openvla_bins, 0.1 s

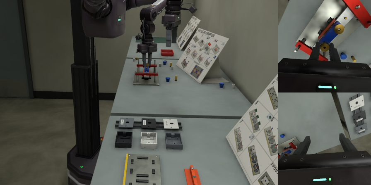R 142 -223 1246, -2 93 36, -37 32 -87, 79. L 46 -170 1668, -2 93 36, 83 -19 53, 24. Base. Camera 1390, 2 -93 -36

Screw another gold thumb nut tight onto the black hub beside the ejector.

128 128 128 128 128 128 183 127 130 129 128 128 128 2 128 128 128
